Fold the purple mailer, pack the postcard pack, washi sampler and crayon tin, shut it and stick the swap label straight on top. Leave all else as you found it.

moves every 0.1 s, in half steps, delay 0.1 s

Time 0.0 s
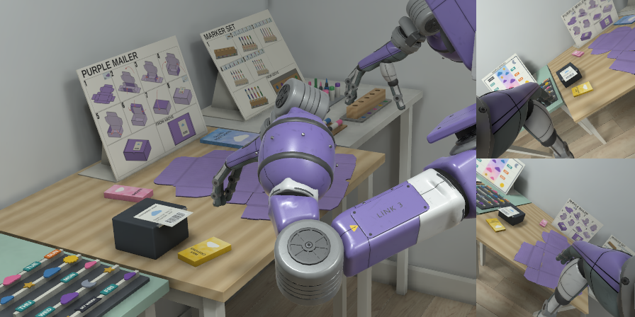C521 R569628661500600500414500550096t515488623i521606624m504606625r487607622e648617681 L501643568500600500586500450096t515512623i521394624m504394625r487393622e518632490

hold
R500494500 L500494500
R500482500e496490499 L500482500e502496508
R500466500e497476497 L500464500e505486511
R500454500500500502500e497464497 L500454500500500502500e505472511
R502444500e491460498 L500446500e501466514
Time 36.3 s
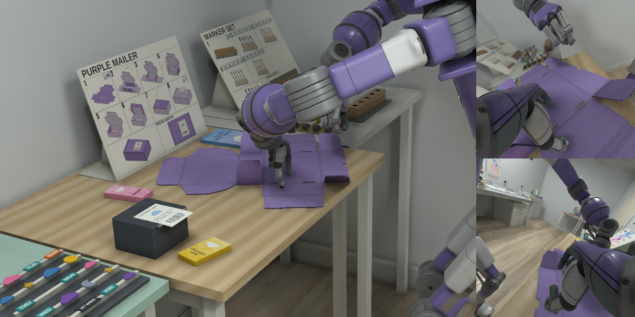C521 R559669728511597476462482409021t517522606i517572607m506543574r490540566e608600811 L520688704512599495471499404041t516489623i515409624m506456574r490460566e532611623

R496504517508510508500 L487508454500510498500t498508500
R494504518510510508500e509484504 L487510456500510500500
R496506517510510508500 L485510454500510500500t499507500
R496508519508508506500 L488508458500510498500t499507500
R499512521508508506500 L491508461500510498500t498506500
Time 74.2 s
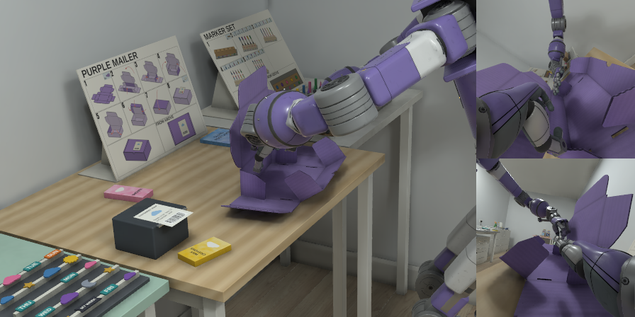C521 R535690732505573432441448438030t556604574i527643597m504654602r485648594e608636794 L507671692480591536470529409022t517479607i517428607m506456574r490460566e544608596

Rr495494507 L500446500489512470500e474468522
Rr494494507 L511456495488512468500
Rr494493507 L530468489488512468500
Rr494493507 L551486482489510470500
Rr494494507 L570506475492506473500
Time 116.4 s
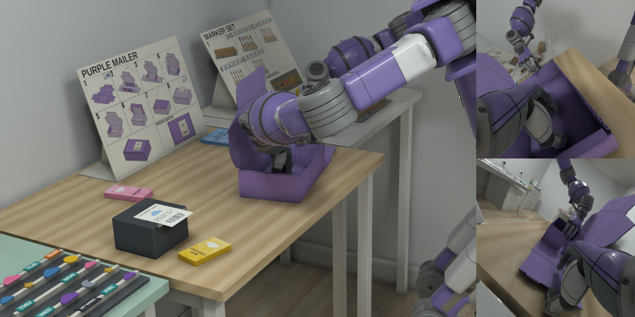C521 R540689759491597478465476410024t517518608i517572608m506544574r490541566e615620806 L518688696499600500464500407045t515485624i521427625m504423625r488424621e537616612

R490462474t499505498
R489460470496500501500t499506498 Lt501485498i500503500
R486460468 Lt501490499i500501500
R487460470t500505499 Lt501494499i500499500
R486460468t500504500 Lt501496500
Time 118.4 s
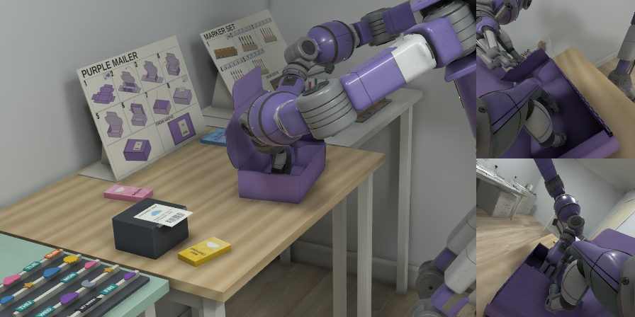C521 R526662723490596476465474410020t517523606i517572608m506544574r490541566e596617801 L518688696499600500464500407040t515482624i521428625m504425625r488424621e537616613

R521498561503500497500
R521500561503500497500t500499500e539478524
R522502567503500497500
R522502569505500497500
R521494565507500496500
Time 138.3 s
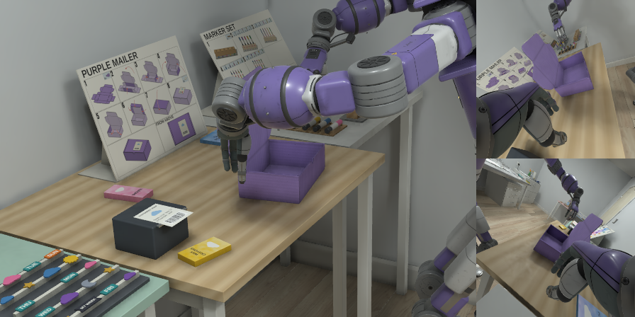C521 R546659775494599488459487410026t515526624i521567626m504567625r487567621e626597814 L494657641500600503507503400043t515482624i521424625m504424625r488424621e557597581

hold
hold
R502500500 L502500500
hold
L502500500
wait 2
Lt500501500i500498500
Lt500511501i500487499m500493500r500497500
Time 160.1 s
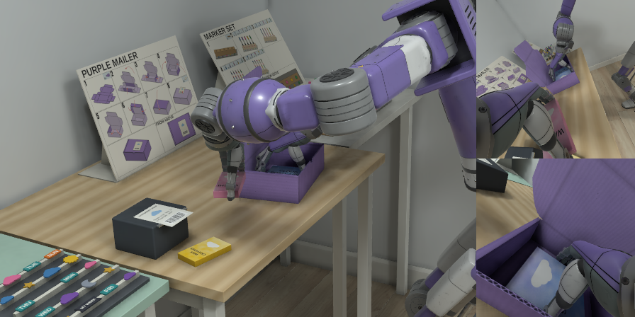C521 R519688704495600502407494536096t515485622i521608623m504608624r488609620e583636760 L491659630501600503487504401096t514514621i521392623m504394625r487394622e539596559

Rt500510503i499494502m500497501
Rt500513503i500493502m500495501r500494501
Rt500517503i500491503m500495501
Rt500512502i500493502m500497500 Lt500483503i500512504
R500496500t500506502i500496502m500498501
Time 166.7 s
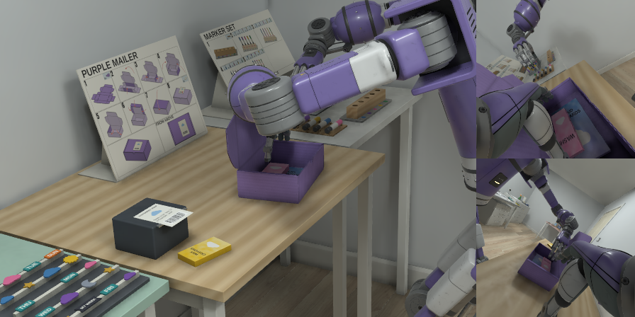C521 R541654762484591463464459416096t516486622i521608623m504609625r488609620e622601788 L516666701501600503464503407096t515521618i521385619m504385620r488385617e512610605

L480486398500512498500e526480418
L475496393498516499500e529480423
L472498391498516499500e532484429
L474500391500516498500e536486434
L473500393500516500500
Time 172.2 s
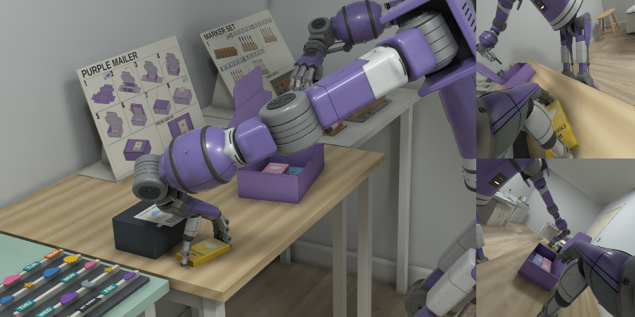C521 R541654762484591463464460416096t516486622i521608623m504609625r488609620e622601788 L475689614502600502426502433096t515511623i521399625m504401625r487401622e519614590

hold
L503486497
L510468498e510474465
L524456507
L541450515
L553450523502498500500t498474504m501514500
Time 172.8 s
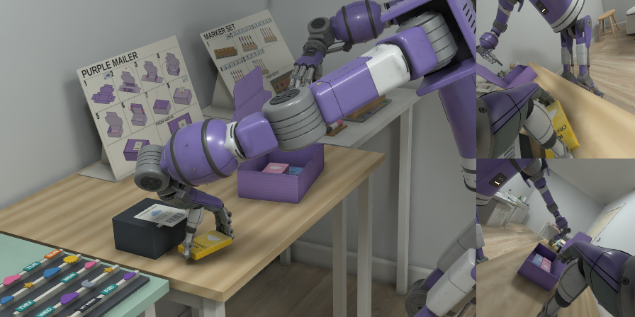C521 R541654762484591463464460416096t516486622i521608623m504609625r488609620e622601788 L477683614502600501426502433096t516512623i521400626m504401625r487401622e521610583

L557452532502494500500
L557456550502488500500
L555460567502484500500
L553460578501480498500e515482478
L552462582501478498500e507484488
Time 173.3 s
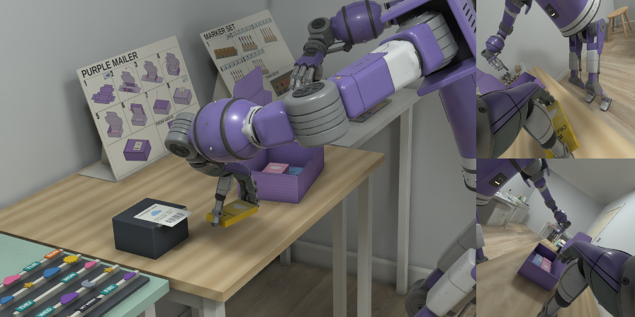C521 R541654762484591463464460416096t516486622i521608623m504609625r488609620e622601788 L493671625501600501431501427096t515512623i521400626m504401625r487401622e529604569

L551470587502480500500e501492496
L547478587502482500500e493498506
L547486594502484500500
L541492597500486500500
L539500596500488500500
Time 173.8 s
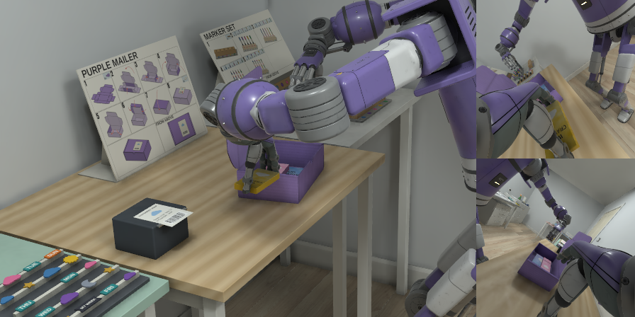C521 R541654762484591463464460416096t516486622i521608623m504609625r488609620e622601788 L506663649501600502446502416096t515512623i521400626m504401625r487401622e528602569

L539502598502488500500
L539502596502488500500e467514553
L539502594502490500500e467512559
L539502596502490500500e467514567
L539502598502488500500
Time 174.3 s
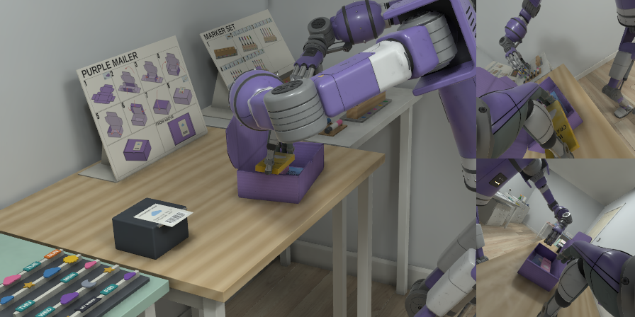C521 R541654762484591463464460416096t516486622i521608623m504609625r488609620e622601788 L517664675501600501455502411096t515512623i521400626m504401625r487401622e520606583

L539502594500488502500
L536508584500490502500
L529524569
L520534551502498500500
L510524526502498500500
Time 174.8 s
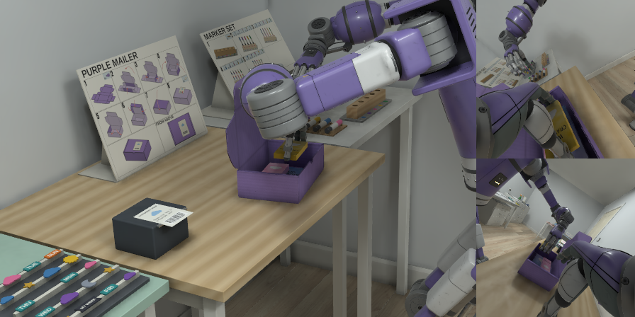C521 R541654762484592463464460416096t516486622i521608623m504609625r488609620e622601788 L527667699501600501463501407096t515512623i521400626m504401625r487401622e513612603

Lt498475504i499509502r501505501
hold
hold
hold
hold
L500528500e501506504
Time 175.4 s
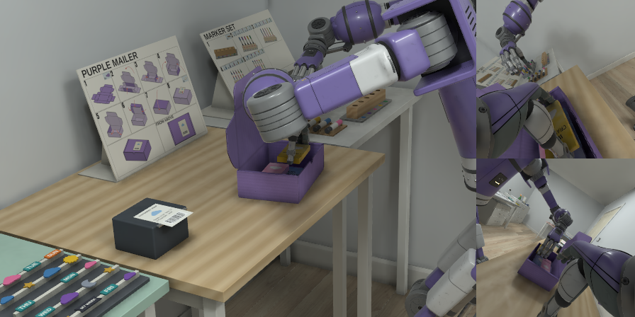C521 R541654762484591463464460416096t516486622i521608623m504609625r488609620e622601788 L529670702501600502464502407096t515512623i521400626m504402625r488401622e514614606

L500554502500502500500
L500558502
L500552502500502502500
L500540500
L500528500
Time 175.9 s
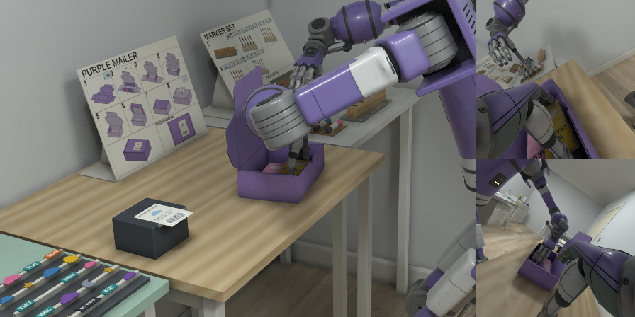C521 R541654762484591463464460416096t516486622i521608623m504609625r488609620e622601788 L529682702501600502463502407096t515512623i521400626m504402625r488401622e515619608

L500514500
hold
Lt499475505i500509502m500514500r500503500
hold
Lt499481504i500507501m500510500
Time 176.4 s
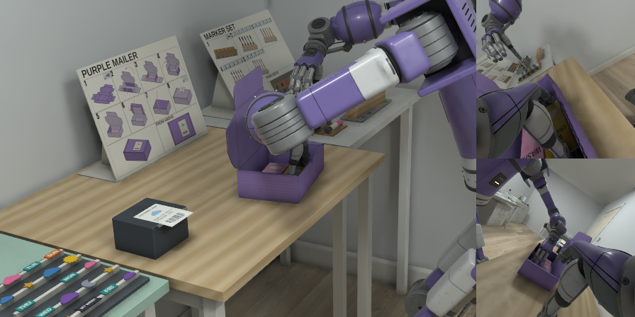C521 R541654762484591463464460416096t516486622i521608623m504609625r488609620e622601788 L529685703500600503463503407096t515513623i521400626m504402625r488401622e516621608

Lt500493502i500502501m500503500r500501500
Lt500499500i500499500m500499500r500499500
Lt500501500i500499500m500499500r500498500
Lt500501500i500499500m500498500r500498500
Lt500501499i500498499m500497500r500497500
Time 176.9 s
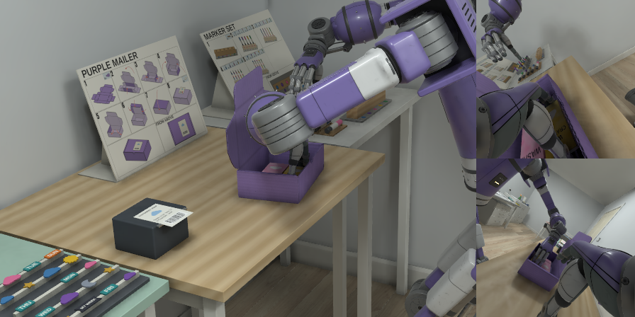C521 R541654762484591463464460416096t516486622i521608623m504609625r488609620e622601788 L529685703500600502463502407096t515514622i521398625m504401625r487401622e516621608

Lt500503499i500495498m500492500r500493500
Lt500503498i500491495m500488498r500492498
Lt501501498i500489494m500489497r500494498
Lt500499500i500492495m500495498
L500500500t500497501i500497498m500501500
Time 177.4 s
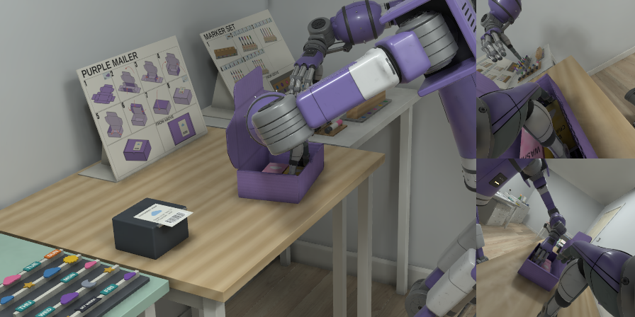C521 R541654762484591463464460416096t516486622i521608623m504609625r488609620e622601788 L529685702500600502463502407096t515519620i521393623m504388623r487391620e516621608

Li500501500m500503501
Lt500499500
hold
hold
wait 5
L500474500
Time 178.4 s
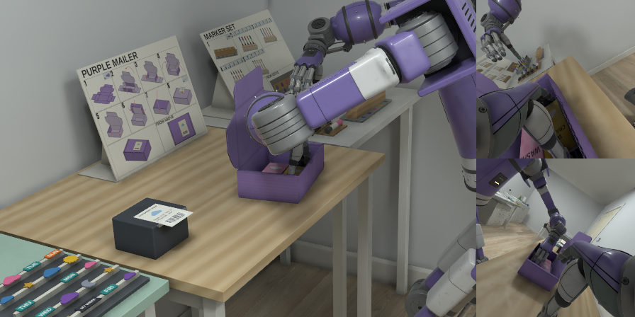C521 R541654762484591463464460416096t516486622i521608623m504609625r488609620e622601788 L529685702500600502463502407096t515516621i521390622m504390624r487390620e516621608

L500448500
L498440499500498500500
L495442497500496500500
L488448491499486504500e492468483
L482456484499476506500e496470476
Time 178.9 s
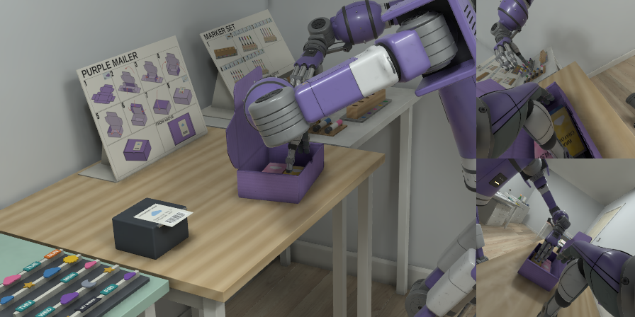C521 R541654762484591463464460416096t516486622i521608623m504609625r488609620e622601788 L529675702500600502464502407096t515516621i521390622m504390624r487390620e514616606

L479464480500474508500
L479470482500474508500
L487482489499484504500
hold
hold
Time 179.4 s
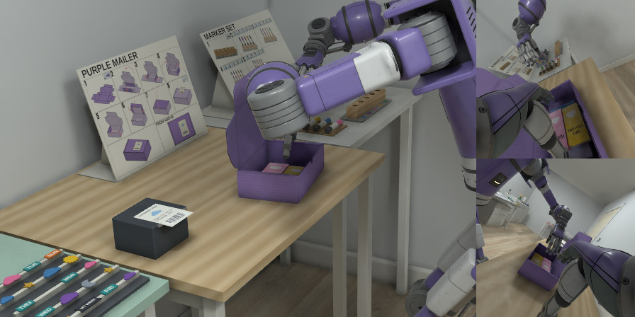C521 R541654762484591463464460416096t516486622i521608623m504609625r488609620e622601788 L523664698493600501484500401096t515516621i521390622m504390624r487390620e514610600

hold
hold
hold
L502502500
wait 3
Li501501500
Lt500499501i501502501m501501500r500508502
Lt500498502i502502502m501502501r500533498
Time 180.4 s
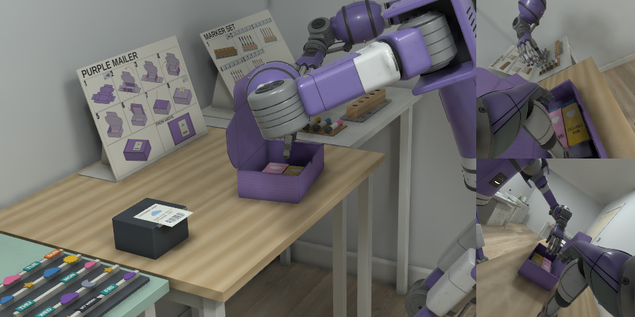C521 R541654762484591463464460416096t516486622i521608623m504609625r488609620e622601788 L523664698493600501484500401096t515516621i521391622m504390624r487390620e514610600

Lt500497502i502503502m502503502r501561476
Lt500497501m502503501r503556452
Lr506529453
Lr502507476
Lr500501493
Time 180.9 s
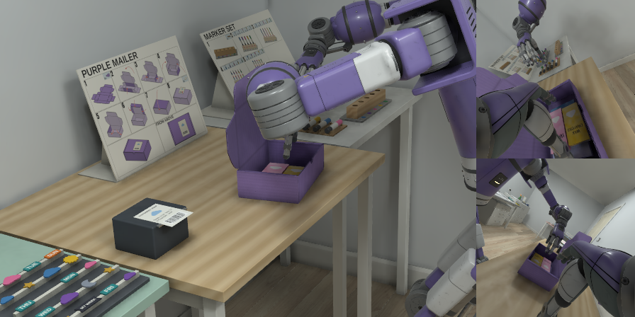C521 R541654762484591463464460416096t516486622i521608623m504609625r488609620e622601788 L523664698493600501484500401096t515512623i523394624m506394625r490460572e514610600

Lr500500496
hold
Ri501499500m501499500r500492502
Rt500501501i502498501r500467498 Lr500500499
Rt500502501m502498501r501440475
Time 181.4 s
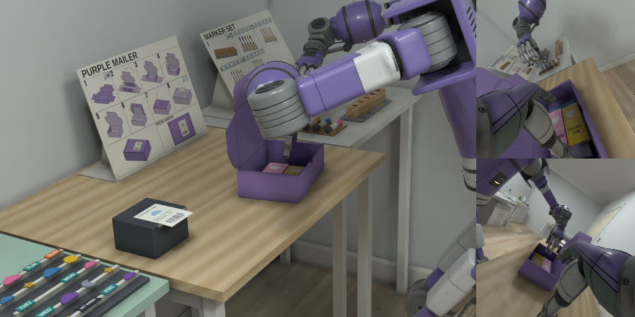C521 R541654762484591463464460416096t515486622i522607624m504608625r488602622e622601788 L523664698493600501484500401096t515512623i523394624m506394625r490460567e514610600

Ri502499501r502445451
Rr504472453
Rr501494473
hold
Rr500500497
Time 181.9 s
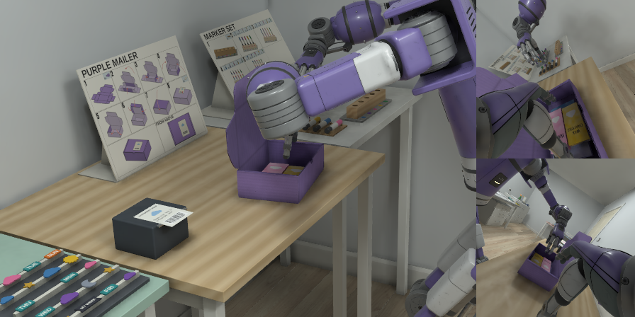C521 R541654762484591463464460416096t516488623i524606624m506607626r490540568e622601788 L523664698493600501484500401096t515512623i523394624m506394625r490460566e514610600

R498500500t499503501i500493501m500496500 L500502500t500492501i500503501m500504500
R492500502498500500500t499509501i500488501m500491499r500500499 L500510500t500486501i500509501m500510500
R486502503t500511501i500486500m500489499 L500516500t500484501i500511501m500513500
R485502506t500511500i500488500m500488500 L500518500t500487500i501512500m500513500
R485500506499500502500t500511500i500488500m500487500 L500518500t500487500i501511499m500513500
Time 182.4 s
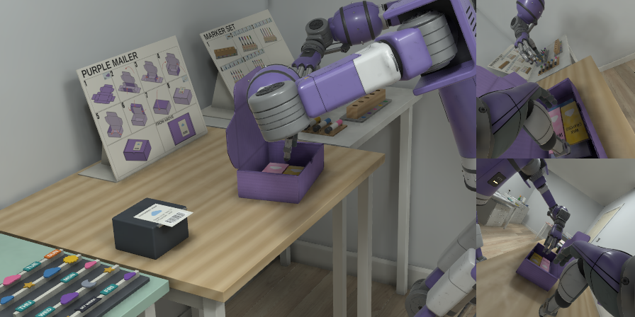C521 R539654762484591462464459416081t515498624i524591625m506596625r490540566e621602788 L523667698493600501484500401076t515497624i523405626m506406625r490460566e514611600

R485502506t500512500i500487500m500488500 L500520500t500486500i500511500m500512500
R485502506t500513500i500488500m500488500 L500520500t500486500i500512500m500512500
R484502504498500500500t500512500i500488500m500488500 L500520500t500489500i500513500m500512500
R485502506t500510500i500490500m500488500 L500518500t500491500i500512500m500512500
R485502506t500510500i500495500m500489500 L500518500t500493500i500512500m500511500
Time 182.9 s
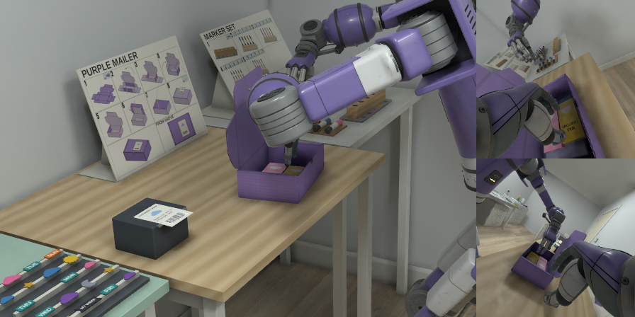C521 R535655764483590460465457417042t515517624i524571625m506576625r490540566e616604787 L523672698493600501484500401036t515477624i524425625m506426625r490460566e515614600

R484500504498500500500t500509500i500497500m500495500 L500518500t501491498i499505499m500504499r500500499
R487500505t500503500m500497500 L500518500t500501500i500501500m500501500r499500500
R485502506m501500500 L500518500t500497499i500503499m500502499
R485502506t501507498i499496499m500495499r500500499 L500518500t502483495i499511498m499510497r500500498
R484502504498500500500t500502500i499500500m500499500r500500499 L500514500t500500501i500501501m500501501r501500500
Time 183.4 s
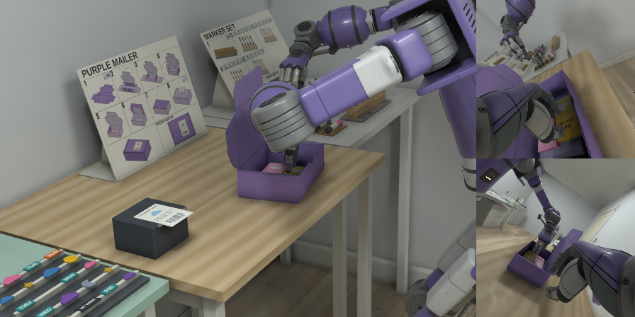C521 R530655765483590459465456417028t515525624i524567625m506568625r490540566e612605786 L523677698493600501484500401020t515470623i524435625m506434624r489460566e516617601

R484502504t500507498i500497499m500497499 L500512500t500497499i500501500m500501500r501500500
R485502506t500498501i501502501m500502501r500500501 L500510500t499510503i501496501m501496502r500500501
R485500506499500502500t500498501 L500508500m500498501
R487500505 L500508498
R485502506 L500510498
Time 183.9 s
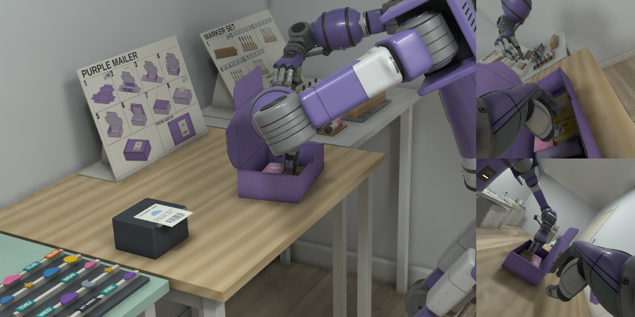C521 R526655767482589458465454418025t515527624i524567626m506567625r490540566e607607785 L523680698493600501484500401020t515470624i524435625m506435625r490460566e517618601

R485502506498500500500 L500510500t500501500
R484502504 L500508502
R486502503e483496498 L500510500
R491502504 L500512498
L500516498i500498501e499500502
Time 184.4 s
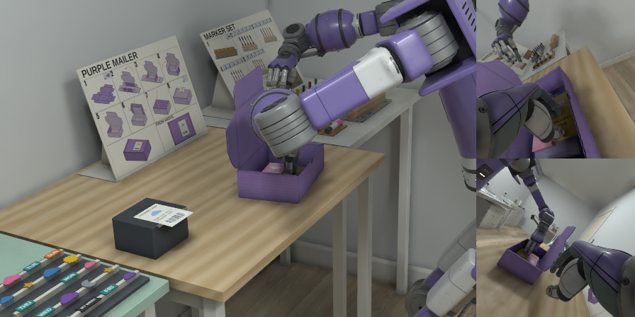C521 R523656768482588457466453419025t515527625i524567626m506567626r490540566e602608784 L523681698493600501484500401022t515472624i524436625m506435625r490460566e517619601

L500520498t500499500
L500522498i500497501
L499522496498500500500
R498500500 L499522496i500496501
Lt501498500
Lt501497500i500495501
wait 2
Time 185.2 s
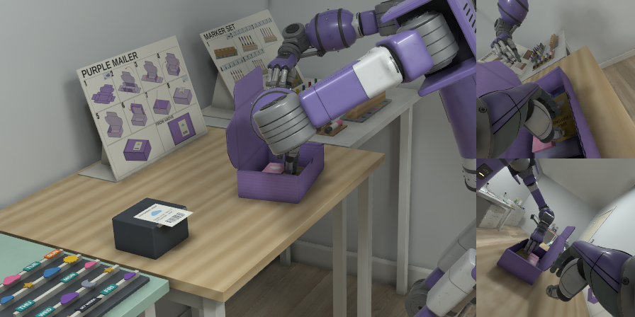C521 R523656768482588457466453418025t515527625i524567626m506567626r490540566e601608784 L523681698493600501484500401022t514472624i523436625m506435625r490460566e516618601

R497502503 Li501495502
hold
Li501494502
Lt502497499
hold
Lt502496499i501493501
R476502493498500500500 Li501492502
R440506481494500501500e442524473 Lt501497500
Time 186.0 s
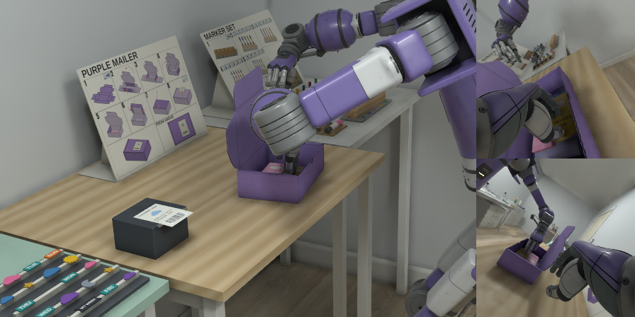C521 R522656768482588457466453418025t515527625i524567626m506567626r490540566e601608784 L523681698493600502484501401021t515472624i524437625m506435625r490460566e516618601

R437514468494500501500 Li501492502
R461524458496500501500 Li501491502
R486524458
R494526456
R504522464 Li501491502
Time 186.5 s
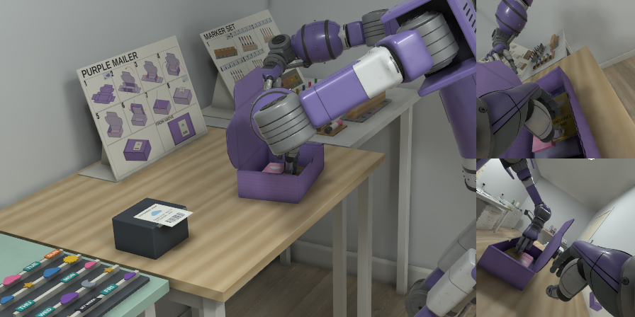C521 R512660758481587454466450420025t515527625i524567626m506567626r490540566e592614779 L523681698493600502484501401020t515471624i524436625m506435625r490460566e516618601

R518518473
R530508480501504504500 Lt501499500i501490502
R539502481502506508500
R539496474503508512500e569488523
R537494465502510516500i500501500e571484520
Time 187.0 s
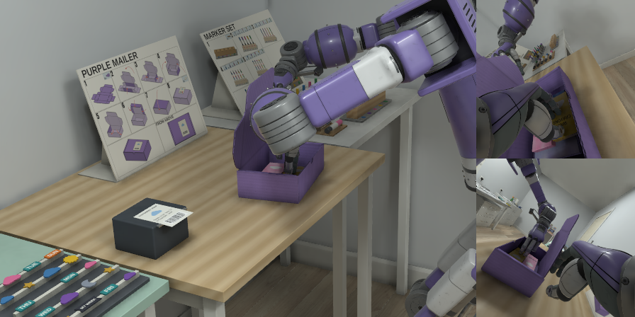C521 R518663750476587456466450421025t515527625i524565626m506567626r490540566e602615782 L523681698493600502484501401020t515471624i524436625m506435625r490460566e516618601

R532492460503512520500i500502500 Li501490502
R526492455506514523500i501504500 Lt501500501
R518492453508516525500 Li501489503
R504492454510518526500i501505501
R488490458511518528500i501504500e530512495 Lt500501500i501489502
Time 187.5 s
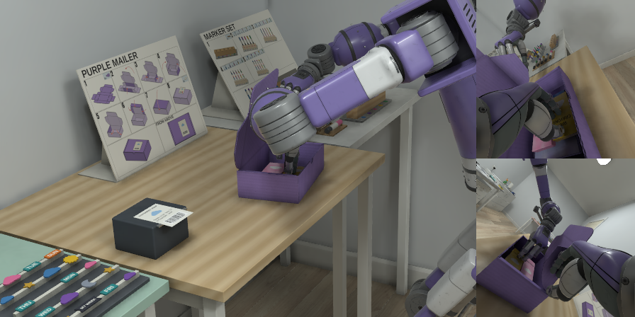C521 R524661741456583465465448422023t515527625i523565625m506565625r490540566e620611785 L523681698493600502484500401020t515470624i524435625m506435625r490460566e516618601

R474486461511516528500i500501500 Lt500501500
R465488467509514520500i500499500m501505501 Li501488502
R460494470507508511500m501506501 Lt501502500
R460500477m501506501
R461504484i500499500 Lt501503500
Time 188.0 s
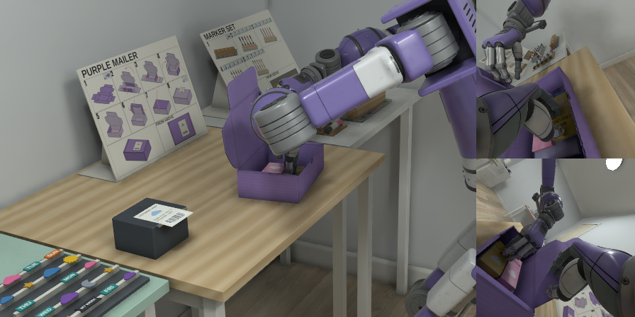C521 R517658732437575479464448422025t515527625i524568625m507565625r490540566e621615784 L523681698493600502484501401020t515470624i523435625m506435625r490460566e516618601

R486504491 Li502488502
R523502494m500504501 Lt500503501
R552502502
R559500507499498496500m499502501
R557496525499494486500m499500501
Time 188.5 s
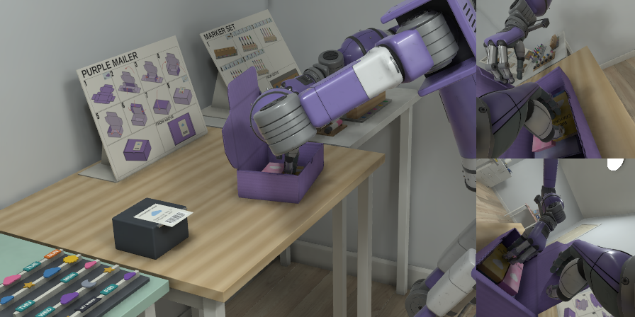C521 R521658729437575480464448422027t515527625i524567625m507570625r490540566e622615784 L523681698493600502484501401020t516471624i524435625m506435625r490460566e516618601

R553492549500490475500 Lt500504501i502488502
R545490559502488467500m500498500 Lt499504501
R538492555504488464500m500497499
R529498536510494465500 Lt499505501
R522502513516500465500
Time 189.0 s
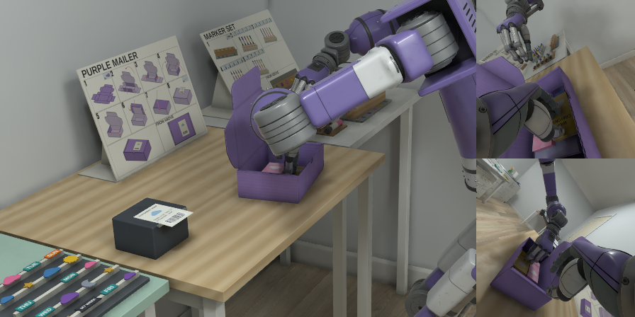C521 R535656741459588477460460418026t515527625i524567625m506568626r490540566e630604787 L523681698493600502484501401020t516470624i524435625m506435625r490460566e516618601

R515506492521504466500e479482505
R511508485524508470500
R508508482524508472500 Lt498506501
R509510477524508470500
R505506485519508477500
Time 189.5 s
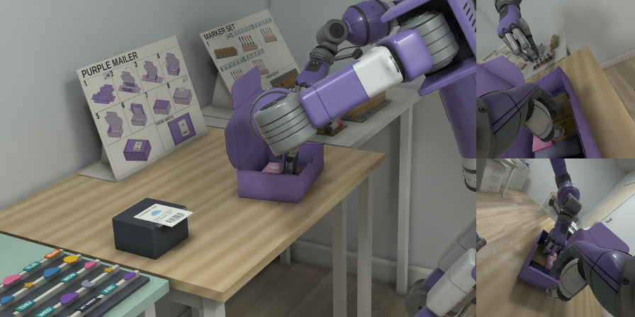C521 R540659739487599497448491415025t515527625i524567625m506567625r490540566e625600788 L523681698493600502484501401020t516471624i524435625m506435625r490460566e517618601

hold
Lt498507501
hold
hold
L501502496
L501468496
